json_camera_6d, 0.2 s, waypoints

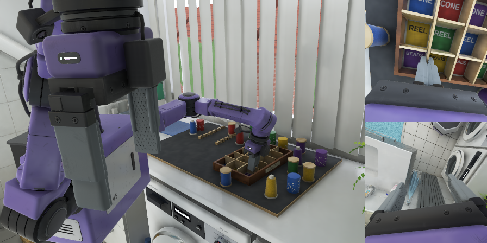R -56 40 285, 7 94 33, 32 -34 89, 94. L 272 178 1155, -7 88 48, 76 -27 60, 3. Base. Camera 622, -7 -94 -33
{"right": {"position": [-0.056, 0.040, 0.285], "rotation": [-0.946, -0.041, 0.321, 0.316, -0.338, 0.887], "gripper": 0.094}, "left": {"position": [0.272, 0.178, 1.155], "rotation": [-0.650, -0.402, 0.645, 0.757, -0.267, 0.597], "gripper": 0.003}, "base": [0.000, 0.000, 0.000]}

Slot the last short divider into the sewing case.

{"right": {"position": [-0.056, 0.040, 0.285], "rotation": [-0.946, -0.041, 0.321, 0.316, -0.338, 0.887], "gripper": 0.094}, "left": {"position": [0.272, 0.179, 1.155], "rotation": [-0.650, -0.402, 0.645, 0.757, -0.268, 0.596], "gripper": 0.000}, "base": [0.000, 0.000, 0.000]}
